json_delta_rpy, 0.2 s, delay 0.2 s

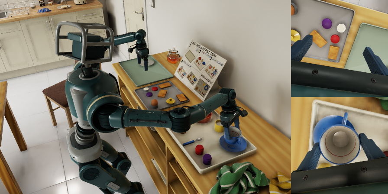R 618 -375 107, 12 -23 -97, -90 -43 -1, 81. L 420 332 215, 0 0 -100, -1 100 0, 110. Base. Camera -90 -1138 976, 28 79 -55, 93 -37 -6

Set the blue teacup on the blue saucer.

{"right": {"position": {"x": 1.6, "y": 0.3, "z": -13.2}, "grip": 0.70}}
